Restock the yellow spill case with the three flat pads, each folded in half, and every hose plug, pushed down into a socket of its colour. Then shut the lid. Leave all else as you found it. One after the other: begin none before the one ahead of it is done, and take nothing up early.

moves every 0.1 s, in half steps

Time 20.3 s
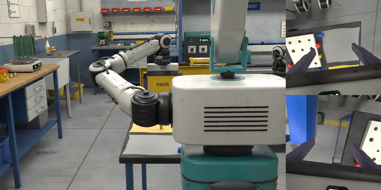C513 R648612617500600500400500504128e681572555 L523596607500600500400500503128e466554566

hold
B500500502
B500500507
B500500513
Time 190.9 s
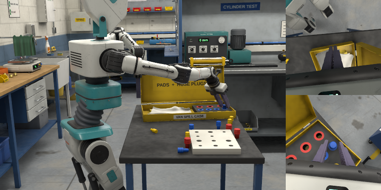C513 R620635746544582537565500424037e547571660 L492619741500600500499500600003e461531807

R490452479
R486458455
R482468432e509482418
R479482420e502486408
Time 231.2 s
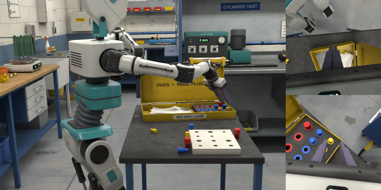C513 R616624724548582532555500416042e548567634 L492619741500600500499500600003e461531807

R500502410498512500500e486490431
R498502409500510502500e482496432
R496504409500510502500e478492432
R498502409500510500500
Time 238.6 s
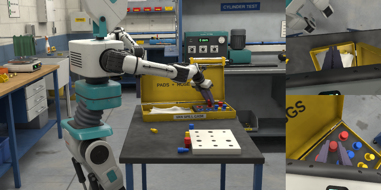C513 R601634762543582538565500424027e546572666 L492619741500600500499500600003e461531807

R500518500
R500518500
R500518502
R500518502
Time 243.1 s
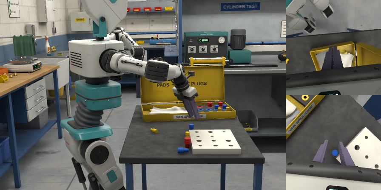C513 R565629668535590524556500417037e517555583 L492619741500600500499500600003e460531807

R483526458
R488522471
R494514479
R497506490
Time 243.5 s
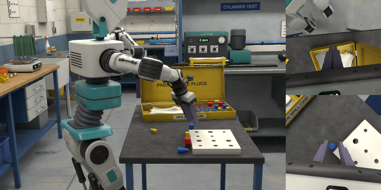C513 R562633662535591524556500417037e511553579 L492619741500600500499500600003e461531807

hold
hold
R496508506
R491516507
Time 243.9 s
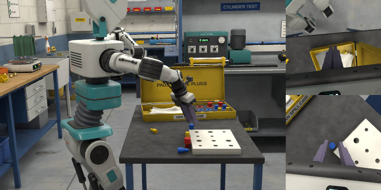C513 R562634662535591524556500417037e511553579 L492619741500600500499500600003e461531806

R494522505
R496522502
R498516500
R502510500
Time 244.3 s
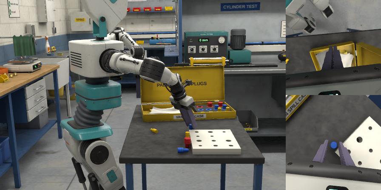C513 R561638663535591524556500417037e512554580 L492619741500600500499500600003e461531806

hold
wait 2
R498500500500500500463
hold
R500500500
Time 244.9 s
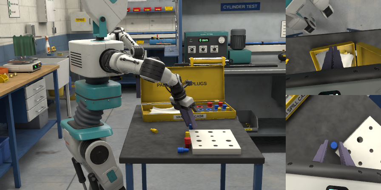C513 R561639663535591524556500417037e513554580 L492619741500600500499500600003e461531806

hold
hold
hold
hold
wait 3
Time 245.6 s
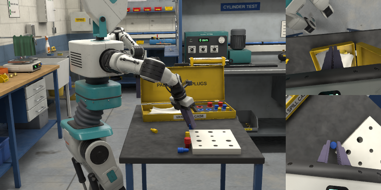C513 R561639663535591524556500417022e513554580 L492619741500600500499500600003e461531806

R500486500
R502472502
R503458506
R507448515
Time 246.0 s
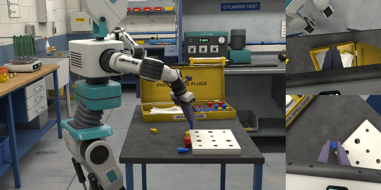C513 R561633664535591524556500417022e512553580 L492619741500600500499500600003e461531806

R515442535498498500500
R524446554498496500500
R530464567500496500500
R532484575500496500500e571516558
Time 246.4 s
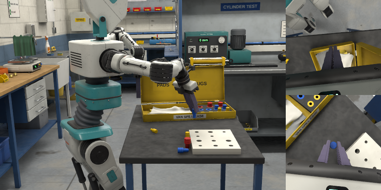C513 R567622677534591524558500418022e522556586 L492619741500600500499500600003e461531806

R533494579500496498500e569514566
R535496581500496498500e563516568
R535500581e556522571
R535498579502496500500e548518572
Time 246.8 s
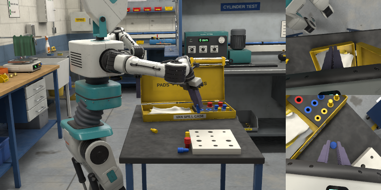C513 R575621695533591525560500420022e536560602 L492619741500600500499500600003e461531806

R533500579e542512572
R533498581502496498500
R533498581500496498500
R533498579500496498500
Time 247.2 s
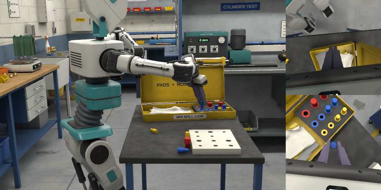C513 R582621713532591526562500422022e545563619 L492619741500600500499500600003e461531806

R535500579502496498500
R535500579502496498500
R535498579500496498500
R533500579500496498500
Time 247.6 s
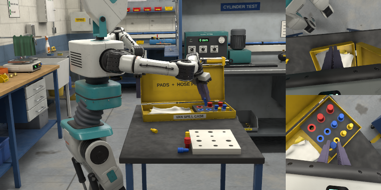C513 R590621730531591527565500424022e549564637 L492619741500600500499500600003e461531806

R530508573
R529516565
R524524550
R515530533
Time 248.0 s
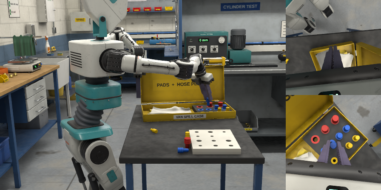C513 R595625743531591527565500424022e549565653 L492619741500600500499500600003e461531806

R509528517
R504524504
R502512500
hold
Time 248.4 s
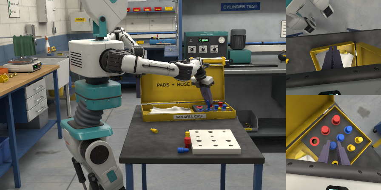C513 R596629745532591527565500424022e549567656 L492619741500600500499500600003e461531806

R500500500
R500500500
hold
R500502500
R500506500
R500510500
R500514500
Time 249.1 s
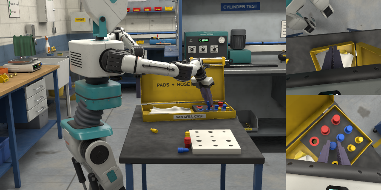C513 R596631745532591527565500424022e549568656 L492619741500600500499500600003e461531807

R500516500
R500518500
R500518500
R500518500
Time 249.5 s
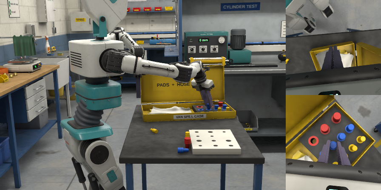C513 R596634745532591527565500424022e548570656 L492619741500600500499500600003e461531806

R500518500
R500518500
R500512500
hold
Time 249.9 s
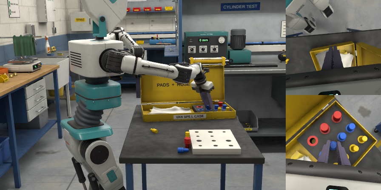C513 R596636745532590528565500424022e548571656 L492618741500600500499500600003e461531806

R500506498
R500502498
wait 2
R500500500500500500515
hold
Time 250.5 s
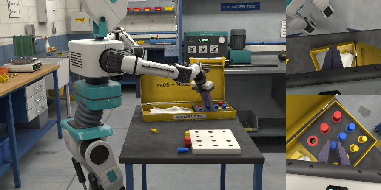C513 R596636745532591528565500424022e548571656 L492619741500600500499500600003e461531806

hold
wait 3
R500500500
hold
hold
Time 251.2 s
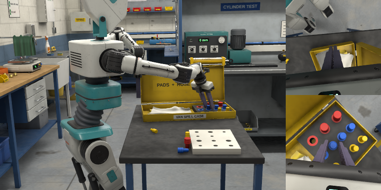C513 R596637745532591528565500424037e548571656 L492619741500600500499500600003e461531806

R498486500500500500496
R498472498
R495460488
R488454473
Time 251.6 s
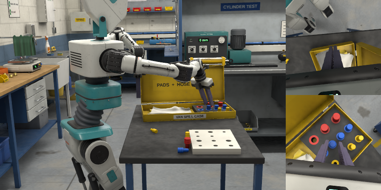C513 R595630743532590528565500424033e549568654 L492619741500600500499500600003e461531807

R480462450500502500500
R474476428500504502500
R471488417500504502500e497490415
R469498415500506502500e491492415
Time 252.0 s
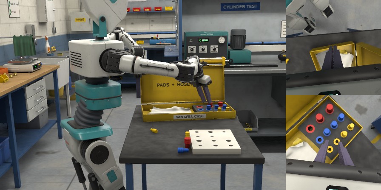C513 R589625727533590527563500422033e549566638 L492619741500600500499500600003e461531807

R467502415498506500500e487490419
R467502415498506500500e481494418
R467502415500506502500e475496418
R467504415500506502500e471492421
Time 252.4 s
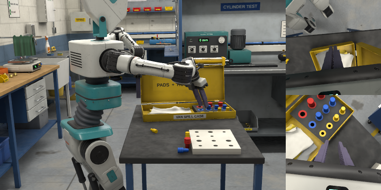C513 R583625710535590526560500420033e545564620 L492619741500600500499500600003e460531807

R467502415500506502500
R467502415498506502500
R467504415498506502500
R467504415500506502500
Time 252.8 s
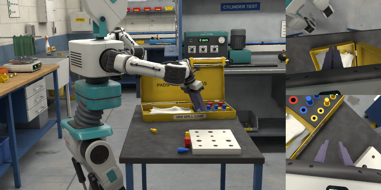C513 R575625689536590524555500417033e536562602 L492619741500600500499500600003e461531807

R467502415500506502500
R467502417500506502500
R467504417498506502500
R467504417498506500500
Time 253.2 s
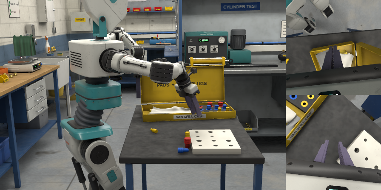C513 R567626670536591522551500414033e522557587 L492619741500600500499500600003e461531807

R467502415500508500500
R467502415500508502500
R467504417500506502500
R467506417500506500500e405468466
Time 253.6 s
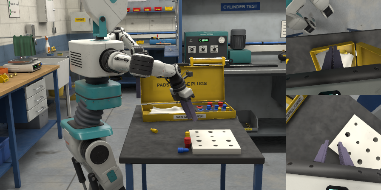C513 R560626652537591520547500412033e502548575 L492619741500600500499500600003e461531807

R468510423e412472476
R474516434500502500500e425472484
R479524444e446476493
R484526456e462482497
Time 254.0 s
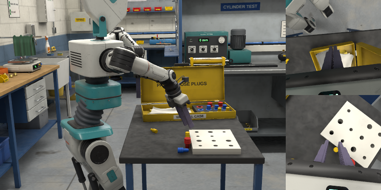C513 R554630638538590520545500411033e485542571 L492619741500600500499500600003e461531807

R489522469e478490500
R492514479e486496501
R495508490
hold
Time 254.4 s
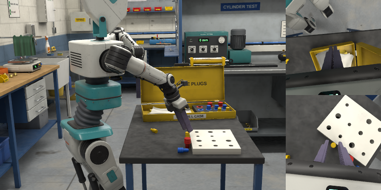C513 R553633634538590520545500411033e481540571 L492619741500600500499500600003e461531806

hold
hold
R502506500
R502516500
R502522500
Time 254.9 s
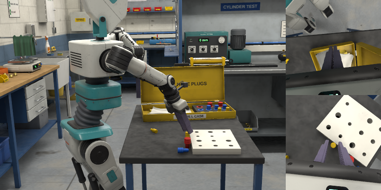C513 R553636634538590519545500411033e482541571 L492619741500600500499500600003e461531806

R500522500
R500516500
R500510500
hold
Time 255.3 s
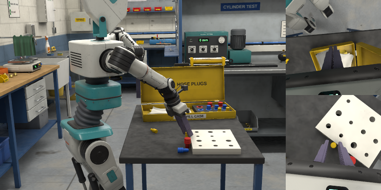C513 R553639634538590519545500411033e484542571 L492619741500600500499500600003e461531806

hold
hold
R500500500500500502467
hold
hold
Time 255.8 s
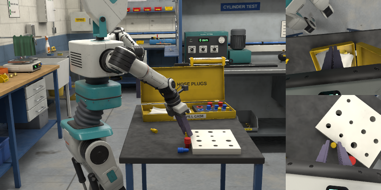C513 R553639634537591519545500411019e485542571 L492619741500600500499500600003e461531806

hold
hold
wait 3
R500486502
R502468502
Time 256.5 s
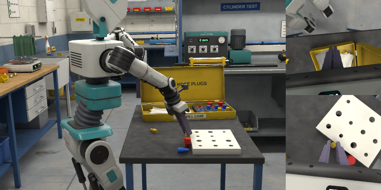C513 R553636634537591519545500411018e484542571 L492619741500600500499500600003e461531806

R504452504
R505442510
R515440533500498498500
R527444557500494500500
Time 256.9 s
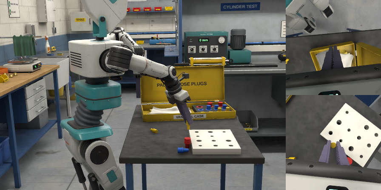C513 R555624639538591520546500411018e483541571 L492619741500600500499500600003e461531806

R536464571500492500500
R539484580500494500500
R539494586500494498500
R539498586500492498500
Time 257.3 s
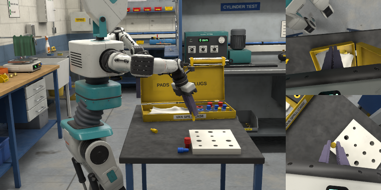C513 R564620657536591522551500414018e503548575 L492619741500600500499500600003e461531806

R539498586500492500500
R539498586500494500500
R541498586500494498500
R539498586502492498500e573524564
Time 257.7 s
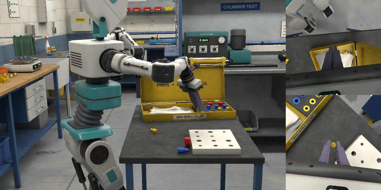C513 R573620677534591523556500417018e523558588 L492619741500600500499500600003e461531806

R539498584502492498500e565520568
R541498584500492498500e560522571
R539502586500492500500
R539500586500494498500
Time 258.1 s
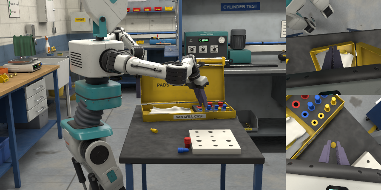C513 R582620695533591525561500420018e537562604 L492619741500600500499500600003e461531806

R537498585502494498500
R537498583500492498500
R541498584500494498500
R541502584502494498500
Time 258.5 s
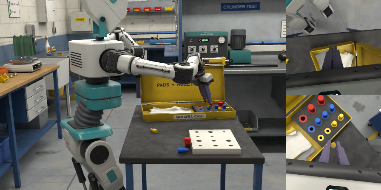C513 R590620714532591527564500424018e546565623 L492619741500600500499500600003e461531806

R536512577
R532520567
R524530550
R517534534
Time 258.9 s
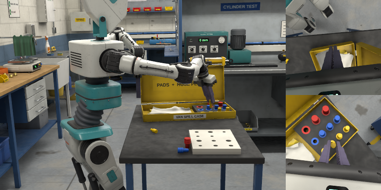C513 R596625728532591527565500424018e549568638 L492619742500600500499500600003e461531806

R511532515
R504526504
R502514502500500500500
hold
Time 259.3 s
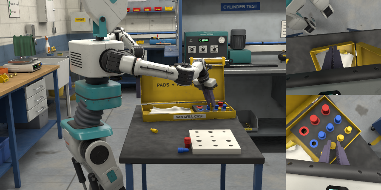C513 R597630729532591528565500424018e548570641 L492619741500600500499500600003e461531806

hold
hold
R498502498
R498506498
R500510500
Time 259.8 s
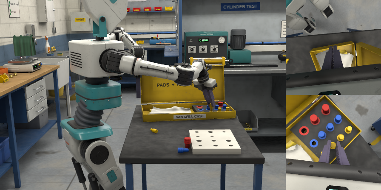C513 R597630729532591528565500424018e548570641 L492619741500600500499500600003e461531806

R500512500
R500516500
R500518500
R500518500
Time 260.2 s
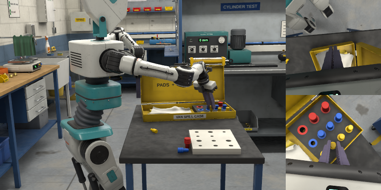C513 R597633729532591528565500424018e548572641 L492619741500600500499500600003e461531807

R500518500
R500520500
R500520500
R500512500
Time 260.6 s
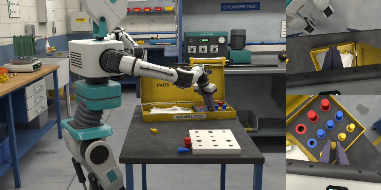C513 R597637729532590528565500424018e548573641 L492618741500600500499500600003e461531806

hold
R500506500
R500502498
R500500500
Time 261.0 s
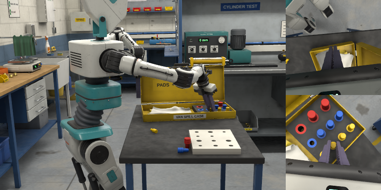C513 R597637729532591528565500424018e548573641 L492619741500600500499500600003e461531806

hold
hold
R500500500500500500515
hold
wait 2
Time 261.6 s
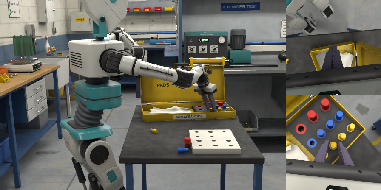C513 R597637729532591528565500424033e548573641 L492619741500600500499500600003e461531806

hold
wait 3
R500486498500500500509
R498470496e504480494
R493458487
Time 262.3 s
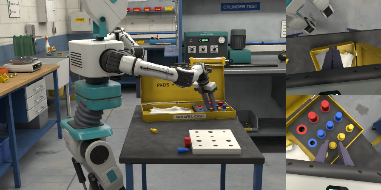C513 R597633729532591528565500424033e548571640 L492619741500600500499500600003e461531806

R484456473
R478464446500502500500
R472476423500504500500
R469490413500506502500
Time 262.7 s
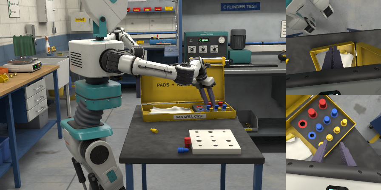C513 R592625718533590527564500423042e547567628 L492619741500600500499500600003e460531807

R467498413500506502500
R465502413500506502500
R465502413500506502500
R465502413500506502500
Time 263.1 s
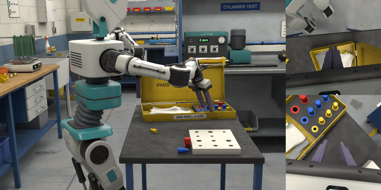C513 R585625698534590526560500420042e540565609 L492619741500600500499500600003e460531807

R465502411498506500500
R465502411498506500500
R465502413500506502500
R465502413500506502500
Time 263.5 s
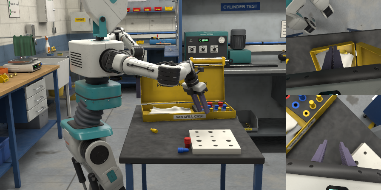C513 R577625678535590524557500418042e527560592 L492619741500600500499500600003e460531807

R465502413500506502500
R463502413500506502500
R465502413498506500500
R465504413498506502500
